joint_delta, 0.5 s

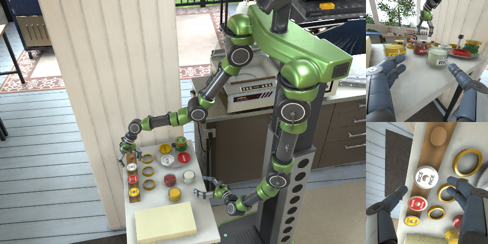R joints 18 25 55 25 -49 137, 646 -372 935, -2 -1 -100, -97 -23 2, 79, tips 0 -49 145, 12 48 146, -12 48 146. L joints -36 -4 40 125 -67 -61, 334 -92 898, 71 -71 -1, -71 -71 0, 87, tips 0 53 146, 12 -51 147, -12 -51 147. Torso joints 831. Base. Camera 764 1060 2336, -23 -74 -63, -94 33 -5

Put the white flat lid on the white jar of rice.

R503532377554585430494t500503500i500497500m500497500 L500500500500500500501t500500500i500499500m500500500
